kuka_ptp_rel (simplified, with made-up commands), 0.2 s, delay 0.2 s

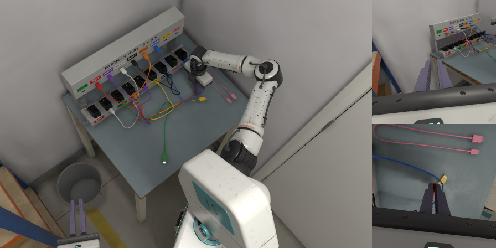R joints 35 98 -64 87 -81 69 110, 269 -614 828, -12 3 -99, -85 51 12, 7. L joints 44 57 -71 114 151 -4 85, 496 42 966, 51 -84 -17, -86 -51 -3, 16. Torso joints 376. Base. Camera 185 185 2254, 5 -40 -91, -93 -35 10

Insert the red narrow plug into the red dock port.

R: PTP_REL {A1 1.54, A2 2.45, A3 2.10, A4 6.94, A5 -2.20, A6 2.07, A7 -7.54}
R: GRIP(0.4)
L: PTP_REL {A1 -0.14, A2 -0.07, A3 0.10, A4 -0.10, A5 -0.03, A6 -0.06, A7 -0.06}
